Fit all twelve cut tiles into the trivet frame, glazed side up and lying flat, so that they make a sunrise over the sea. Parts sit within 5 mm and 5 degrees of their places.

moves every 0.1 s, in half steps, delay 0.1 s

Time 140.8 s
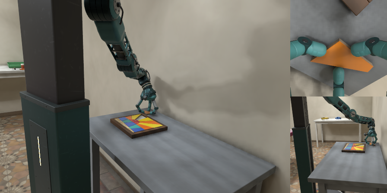C515 R508608562500600501427500569041t500471636i525514637m475514637e479527514

Rt500504498i495497497m505497497
hold
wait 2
R500496500
R500490500499498498500
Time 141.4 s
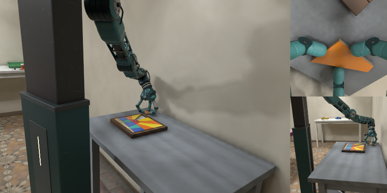C515 R508608562500600501427500569040t500472636i525514637m475514637e478527514

R500486504502492490500
R497482508506482481500
R496476511514472473500
R496470511521464470500
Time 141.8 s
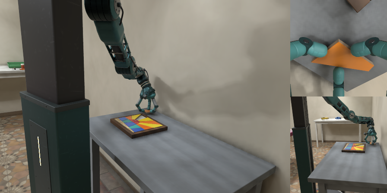C515 R508605563506600502423503564040t500473636i525514637m475515637e476531511

R495466507525460470500
R495464503528456471500
R496462496529452472500
R496462487526448476500
